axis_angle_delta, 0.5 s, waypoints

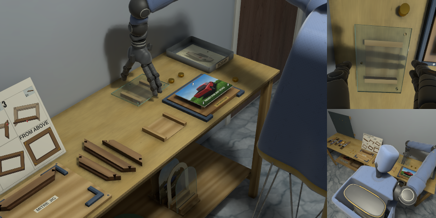R 848 -35 49, -2 0 -100, -100 -5 2, 152, tips 0 -92 177, 15 90 178, -15 90 178. Base. Camera -494 1402 1253, 53 -63 -56, -76 -65 0

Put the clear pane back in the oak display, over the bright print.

position: 0.0 -0.1 -2.1; rotation: -0.14 0.99 0.04 0.2; thumb: 0.0 0.0 0.0; index: 0.0 0.0 0.0; middle: 0.0 -0.1 0.0
base: 0.0 0.0 0.0
